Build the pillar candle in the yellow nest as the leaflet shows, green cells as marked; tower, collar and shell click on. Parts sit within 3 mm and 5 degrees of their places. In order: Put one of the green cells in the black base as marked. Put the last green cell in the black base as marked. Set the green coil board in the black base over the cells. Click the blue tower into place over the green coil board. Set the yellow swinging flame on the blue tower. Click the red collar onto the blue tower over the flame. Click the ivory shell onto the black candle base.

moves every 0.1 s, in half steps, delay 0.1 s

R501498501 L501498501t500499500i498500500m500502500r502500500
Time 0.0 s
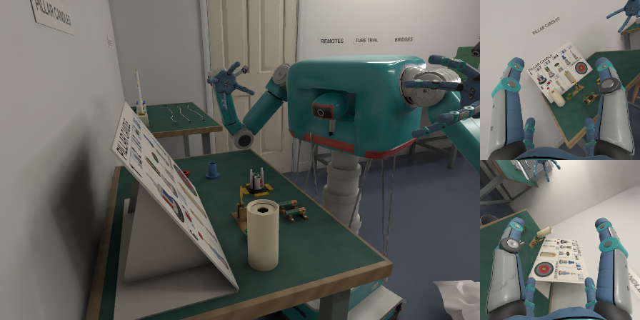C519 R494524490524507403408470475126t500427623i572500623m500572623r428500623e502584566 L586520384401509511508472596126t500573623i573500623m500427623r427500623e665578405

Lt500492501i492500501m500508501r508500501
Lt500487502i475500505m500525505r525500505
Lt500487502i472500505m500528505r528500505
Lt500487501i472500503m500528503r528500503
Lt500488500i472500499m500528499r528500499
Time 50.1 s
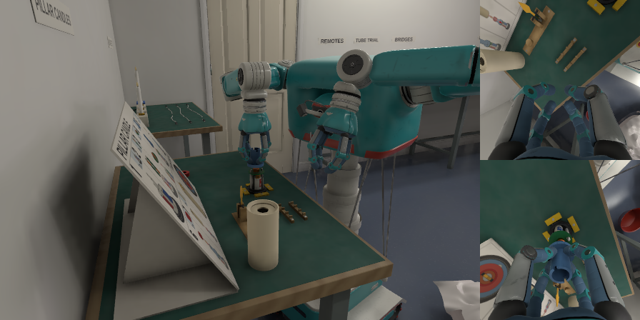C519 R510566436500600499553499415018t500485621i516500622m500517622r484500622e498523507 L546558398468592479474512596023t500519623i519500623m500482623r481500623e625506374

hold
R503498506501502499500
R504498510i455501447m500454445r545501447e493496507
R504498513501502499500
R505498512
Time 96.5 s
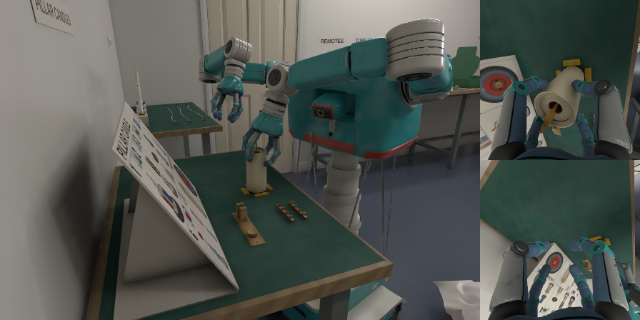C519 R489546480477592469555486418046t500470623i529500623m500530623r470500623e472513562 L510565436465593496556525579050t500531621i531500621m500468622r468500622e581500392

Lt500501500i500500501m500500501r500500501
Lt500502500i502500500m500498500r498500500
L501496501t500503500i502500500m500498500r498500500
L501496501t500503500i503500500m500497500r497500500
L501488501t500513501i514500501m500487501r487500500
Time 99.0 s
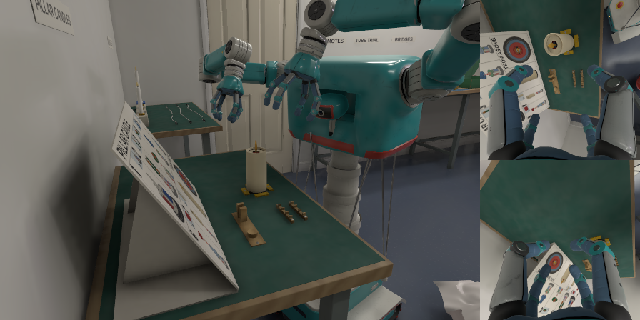C519 R489546480477592469555486418046t500470623i529500623m500530623r470500623e472513562 L529529423462592490554531579106t500560623i559500623m500440623r441500623e606483386

hold
hold
hold
hold
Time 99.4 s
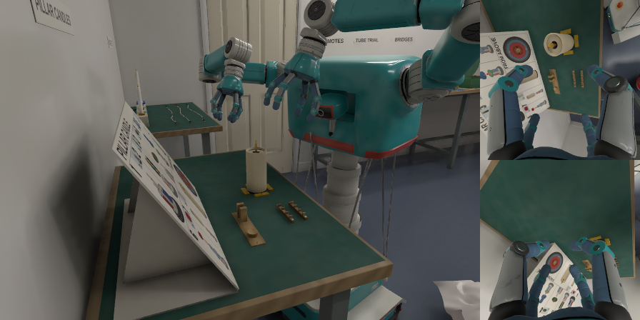C519 R489546480477592469555486418046t500470623i529500623m500530623r470500623e472513562 L529529423462592490553531579106t500560623i559500623m500440623r441500623e606483386

done
